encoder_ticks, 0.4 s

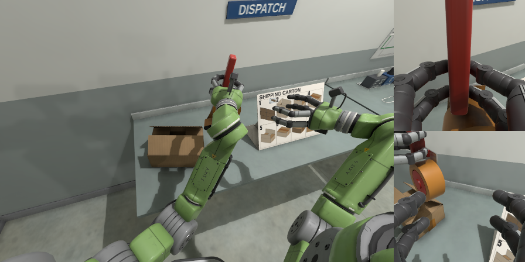R joints 49 -13 83 64 118 -121 85, 523 -335 364, 77 59 -26, 61 -79 0, 81, tips 19 -48 147, 18 49 147, -18 48 147, -18 -48 147. L joints -46 21 28 98 -16 -78 123, 614 -146 413, 98 -19 -5, -20 -97 -15, 15, tips 18 14 146, 18 -17 146, -18 -16 146, -18 16 146. Torso joints 694. Base. Camera 114 -8 692, 70 -5 -72, -7 -100 0
2603,1898,2995,2779,3390,676,3014,81,19,-48,147,18,49,147,-18,48,147,-18,-48,147,1528,2289,2369,3158,1863,1162,3453,15,18,14,146,18,-17,146,-18,-16,146,-18,16,146,694,0,0,2048

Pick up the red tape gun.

2603,1896,2995,2780,3390,676,3015,81,19,-48,147,18,48,147,-18,48,147,-18,-48,147,1501,2320,2337,3121,1743,1156,3626,1,18,-10,133,18,15,129,-18,16,129,-18,-18,127,694,0,0,2048
